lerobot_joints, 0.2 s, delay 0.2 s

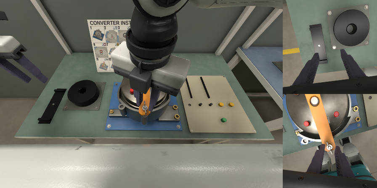R joints 107 16 -82 119 110 -93 131, 283 -13 244, 0 0 -100, -44 -90 0, 28. L joints 92 75 -82 99 92 -100 23, 425 437 192, 0 0 -100, -1 -100 0, 60. Torso joints 339. Base. Head 0 57. Camera 140 0 520, 54 0 -84, 0 -100 0
{"right_j1.pos": 106.9, "right_j2.pos": 16.2, "right_j3.pos": -82.0, "right_j4.pos": 118.8, "right_j5.pos": 110.4, "right_j6.pos": -92.9, "right_j7.pos": 130.6, "right_grip.pos": 22, "left_j1.pos": 92.1, "left_j2.pos": 75.4, "left_j3.pos": -81.5, "left_j4.pos": 98.7, "left_j5.pos": 92.2, "left_j6.pos": -100.5, "left_j7.pos": 23.0, "left_grip.pos": 47, "t1.pos": 339.0, "forward.pos": 0.0, "left.pos": 0.0, "turn_left.pos": 0.0, "pan.pos": -0.1, "tilt.pos": 57.3}

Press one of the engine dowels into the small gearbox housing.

{"right_j1.pos": 105.3, "right_j2.pos": 26.1, "right_j3.pos": -80.2, "right_j4.pos": 122.1, "right_j5.pos": 110.6, "right_j6.pos": -96.2, "right_j7.pos": 120.5, "right_grip.pos": 22, "left_j1.pos": 92.2, "left_j2.pos": 75.4, "left_j3.pos": -81.5, "left_j4.pos": 98.7, "left_j5.pos": 92.3, "left_j6.pos": -100.5, "left_j7.pos": 23.0, "left_grip.pos": 47, "t1.pos": 338.9, "forward.pos": 0.0, "left.pos": -0.1, "turn_left.pos": 0.0, "pan.pos": 0.0, "tilt.pos": 57.3}
